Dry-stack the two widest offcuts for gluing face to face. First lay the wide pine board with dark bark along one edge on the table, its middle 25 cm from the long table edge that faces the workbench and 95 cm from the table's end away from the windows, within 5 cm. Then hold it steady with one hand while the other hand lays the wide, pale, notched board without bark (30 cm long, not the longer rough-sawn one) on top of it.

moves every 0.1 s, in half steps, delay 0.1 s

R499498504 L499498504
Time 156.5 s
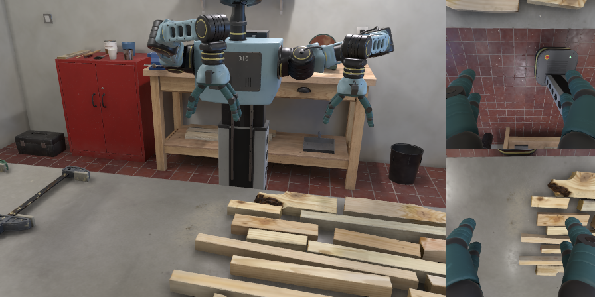C522 R496576506500600500597500477112t519434631i519566631m481566631r481434631e456535571 L599593541500600500403500523112t519566631i519434631m481434631r481566631e638544607

R499504504 L499502504
R499516504e504518500 L499514504e501518498
R499532504e503536499 L499532502e501536496
R497548503e501548498 L497548501e501546498
R497556503e498554499 L497556501e501548498
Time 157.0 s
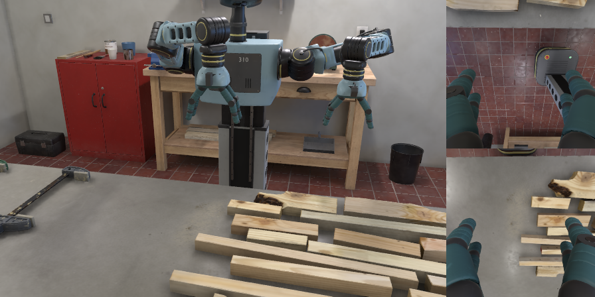C522 R496579506500600500597500477112t519434631i519566631m481566631r481434631e456537571 L599596541500600500403500523112t519566631i519434631m481434631r481566631e638546607

R497560503e498554499 L499558504e500550500
R499556504e501554498 L499554504e500552500
R499548504e504552500 L499548504e501552498
R499548504e504552500 L499548502e499550497
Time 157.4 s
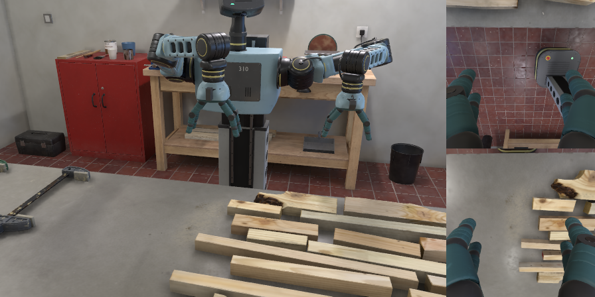C522 R496589506500600500597500477112t519434631i519566631m481566631r481434631e455545570 L598605541500600500403500523112t519566631i519434631m481434631r481566631e638554607

R499550504e504554500 L499550502e499552497
R499552504e503554499 L499552502e501554498
R499548504e503552499 L499548504e501552498
R497544503e504548500 L499542504e501550498
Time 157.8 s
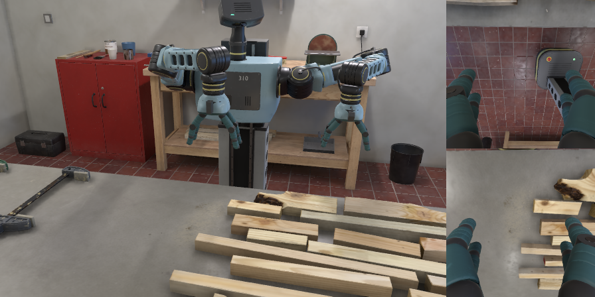C522 R496597506500600500597500477112t519434631i519566631m481566631r481434631e455554570 L599614541500600500403500523112t519566631i519434631m481434631r481566631e638562607

R497532503e510546502 L499532504e500550496
hold
R499506504
L497500501
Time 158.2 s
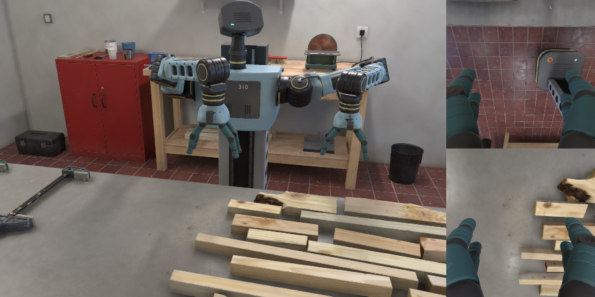C522 R496603506500600500597500477112t519434631i519566631m481566631r481434631e456561571 L599620541500600500403500523112t519566631i519434631m481434631r481566631e638570607

hold
hold
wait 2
L494502498499494502500
L488510487499480508500e505522483
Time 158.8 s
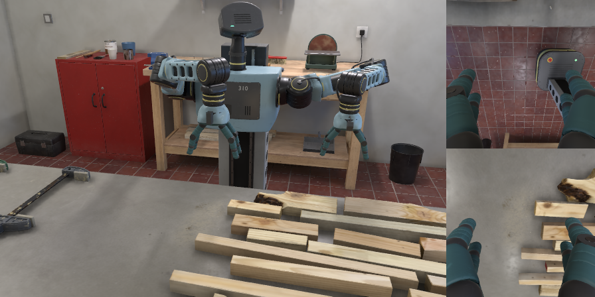C522 R496603506500600500597500477112t519434631i519566631m481566631r481434631e456562571 L598620541500600500403500523112t519566631i519434631m481434631r481566631e638571606

L474520473502462516500e508540464
L457530455504444523500e506564440
L438538439509428525500e501572416
L417542426516418524500e490574390
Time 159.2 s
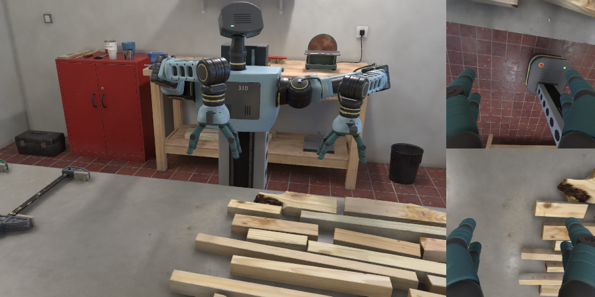C522 R496603506500600500597500477112t519434631i519566631m481566631r481434631e456562571 L595623537492600501400492505112t519566631i519434631m481434631r481566631e639576602

L396542420521410517500e473568373
Re504500500 L380540418525408508500e454552361
L372532421523406496500e438530357
Re504502500 L374522427519410484500e423500364
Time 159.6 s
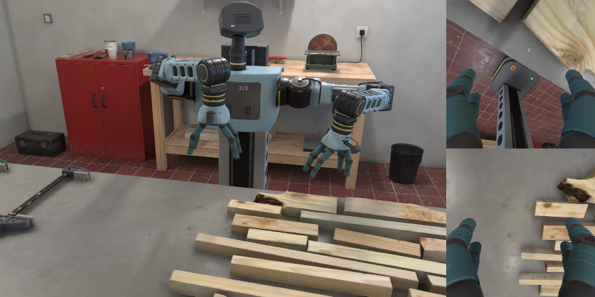C522 R496603506500600500597500477112t519434631i519566631m481566631r481434631e456561571 L579630524480598505412484455112t519566631i519434631m481434631r481566631e636588582

Re504502500 L385512433512414475500e416476376
L403504440503420471500e414460397
L424496448495430470500e420454419
L447492460491444475500e433456441
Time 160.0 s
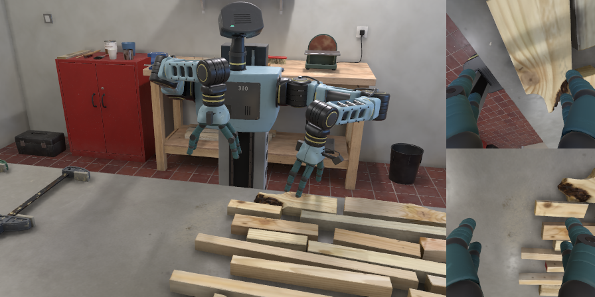C522 R496603506500600500597500477112t519434631i519566631m481566631r481434631e456561571 L560634512488599507443499418112t519566631i519434631m481434631r481566631e623587561

L465492473490462481500
L482494486494478489500
hold
hold
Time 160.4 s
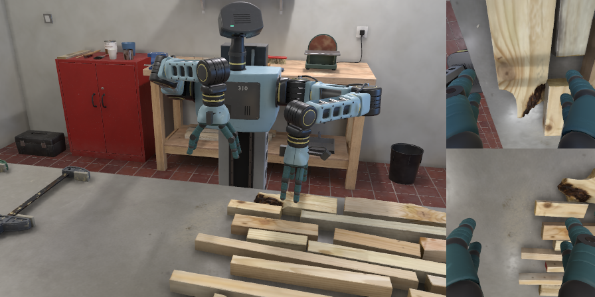C522 R496603506500600500597500477112t519434631i519566631m481566631r481434631e456561571 L553633506499600501467501406112t519566631i519434631m481434631r481566631e614581553

hold
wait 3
L499498504
L498498506
hold
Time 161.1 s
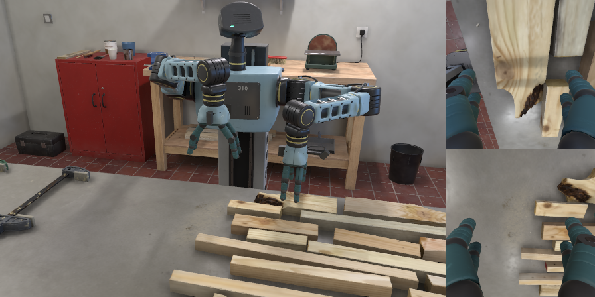C522 R496603506500600500597500477112t519434631i519566631m481566631r481434631e456561571 L553633506500600500468500405112t519566631i519434631m481434631r481566631e613581553

hold
hold
R470500510t500505500i500495500m500495500r500505500 L499500502498500495500t500495500i500505500m500505500r500495500
R441498518501502503500 L499502502496500488500
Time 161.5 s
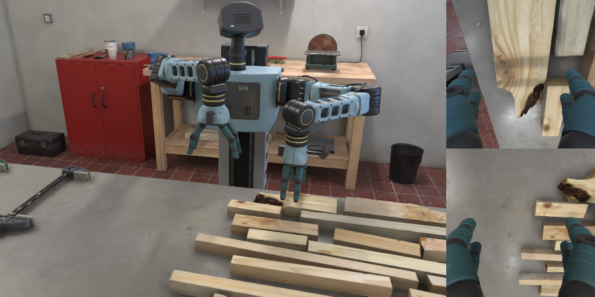C522 R496603506500600500597500477112t519434631i519566631m481566631r481434631e456561571 L553633506500600500468500405112t519566631i519434631m481434631r481566631e614581553

R409498524502504507500t500505500 L497504501494500483500t500495500i500505500m500505500r500495500
R388498529504508510500t500501500i500499500m500499500r500501500 L497504503492500482500t500498501i500503501m500503501r500497501
R375500532506508513500t500507501i500490502m500490502r500510502 L499504502492500482500t500490502i500516503m500516503r500484503
R370498535507510516500t500501500i500499500m500499500r500501500 L501504503494500483500t500496501i500506502m500506502r500494502
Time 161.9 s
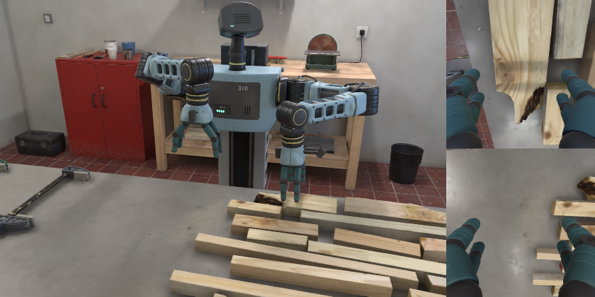C522 R481603510496600501597504475105t519440631i519561631m481561631r481439631e444559573 L553633506509600497468500405104t519560632i519440632m481440632r481560632e612580552

R368498534506510517500t500506501i500490502m500490502r500510502 L501504503495500481500t500490501i500516502m500516502r500484502
R366498535508510518500t500498499i500503499m500503499r500497499 L499504502495500481500t500504498i500495498m500495498r500505498
R364500534508510518500 L497504501493500480500i500492497m500492497r500508497
R364500534508510518500 L499504502492500482500
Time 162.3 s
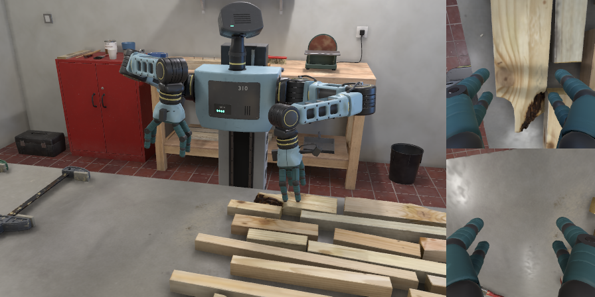C522 R459603515487599505594514470096t519443632i519556632m481556632r481444633e431557579 L554634506519598494468500405089t519554632i519449633m481449633r481551633e609579550

R364500534506510517500i500502499m500502499r500498499 L499506502492500482500
R366498535506510517500 L499506502494500483500t500501500
R366498535506510517500 L499506502495500481500i500499500m500499500r500501500
R366498535508510518500 L501508503494500483500
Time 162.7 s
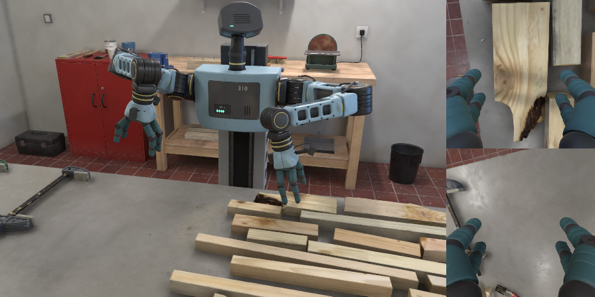C522 R436603520478597509591523465102t519441631i519559631m481559631r481441631e420557585 L554636506530595490468500405101t519559631i519441631m481441631r481559631e605579548

R366498535508510518500 L501518503496500488500
R366498533508510518500 L501528503
R366498533506510517500 L501534503
R369500532506510517500 L501534503
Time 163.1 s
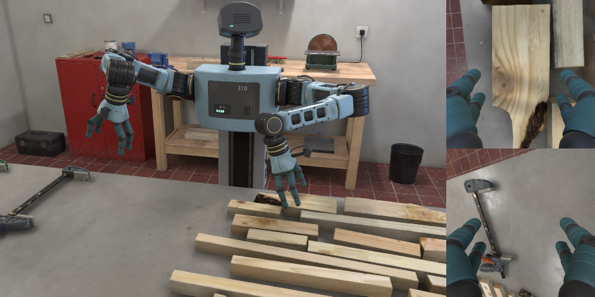C522 R414603526470594515586533461102t519441631i519559631m481559631r481441631e412558591 L554639506536593488468500405102t519559631i519441631m481441631r481559631e603579546

R375498532506510517500 L501528503
R388498529505508515500 L500522500
R406498525504506512500e488502515 L499518502
R425498520 L501514503
